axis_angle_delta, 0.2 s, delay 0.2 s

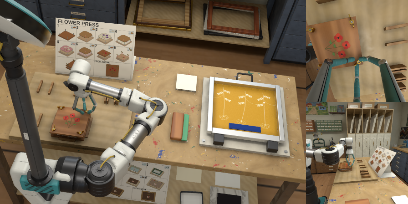R 525 -21 76, 0 0 -100, 76 -65 0, 15, tips 0 -14 199, 12 6 200, -13 7 199. Base. Camera -651 -411 1695, 62 3 -78, 12 -99 6

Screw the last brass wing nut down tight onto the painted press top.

position: 0.3 0.2 0.3; rotation: -0.01 -0.01 -1.00 29.9; gripper: 1.2; thumb: 0.0 0.0 0.0; index: -0.5 0.2 -0.1; middle: 0.2 -0.2 -0.1
base: 0.0 0.0 0.0
